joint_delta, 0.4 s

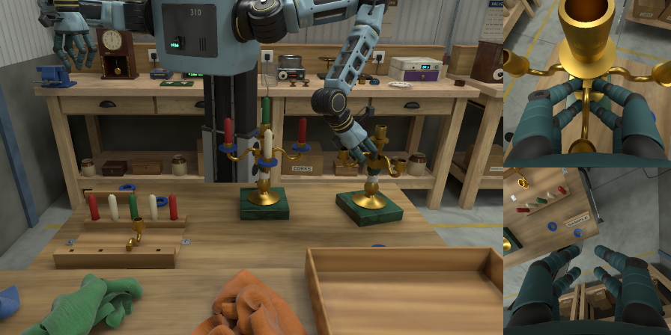R joints 93 70 -70 133 -73 106 -33, 332 -228 423, 0 0 -100, 15 -99 0, 19, tips 18 -18 131, 19 18 131, -19 18 131, -19 -17 131. L joints 57 124 -115 133 -132 77 73, 31 533 185, -48 41 -78, 68 74 -3, 14, tips 18 15 129, 19 -15 130, -19 -11 130, -19 8 128. Torso joints 809. Base. Camera 1000 696 574, -80 -44 -42, -48 88 1

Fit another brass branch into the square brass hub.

R500501500500500500500501t500500500i500500500m500500500r500500500 L500510518520511519497501t500501500i500500500m500500500r500499500 B500500500
